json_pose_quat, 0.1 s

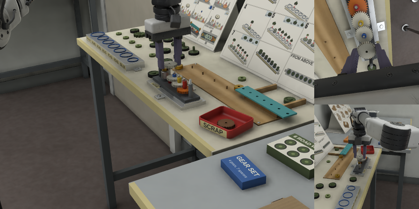R 677 80 82, 0 0 -100, -96 -28 0, 39. Camera 478 -1053 508, 13 89 -43, 98 -17 -6
{"arm": {"position": [0.677, 0.080, 0.082], "rotation": [0.001, 0.801, -0.599, 0.000], "gripper": 0.039}}

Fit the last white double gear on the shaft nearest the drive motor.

{"arm": {"position": [0.677, 0.080, 0.072], "rotation": [-0.007, 0.801, -0.598, -0.007], "gripper": 0.033}}
